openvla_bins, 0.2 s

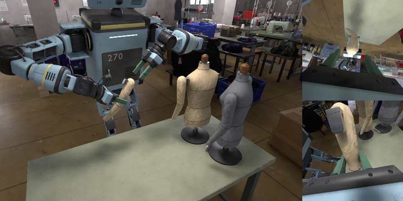R -141 -2 940, 70 26 67, 54 43 -73, 38. L -59 -127 918, -64 76 7, 41 43 -81, 75. Base. Camera 733, 0 -88 -47

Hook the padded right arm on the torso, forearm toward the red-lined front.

128 128 128 128 128 128 0 119 137 128 128 128 128 174 128 128 128
